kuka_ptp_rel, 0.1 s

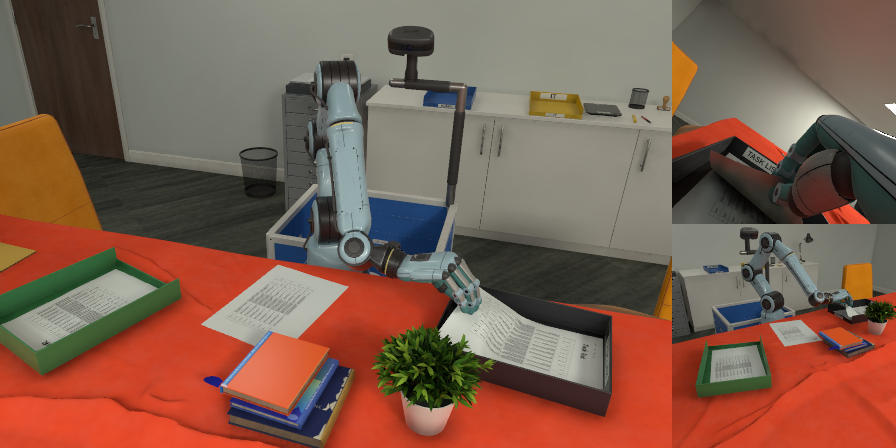R joints -26 -42 73 107 109 64 -140, 542 391 85, 6 72 -70, 6 69 72, 0, tips 18 46 149, 25 63 150, 4 59 150, -15 57 145, -32 59 130. Camera 1535 404 730, -86 -27 -44, -30 95 1

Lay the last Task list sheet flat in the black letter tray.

SET_thumb({thumb_x -1.0, thumb_y -5.0, thumb_z 1.0})
SET_index({index_x 0.0, index_y 5.0, index_z 0.0})
SET_middle({middle_x -0.1, middle_y 5.0, middle_z 0.0})
SET_ring({ring_x 0.0, ring_y 4.0, ring_z 0.0})
SET_little({little_x 1.0, little_y 0.2, little_z -1.0})
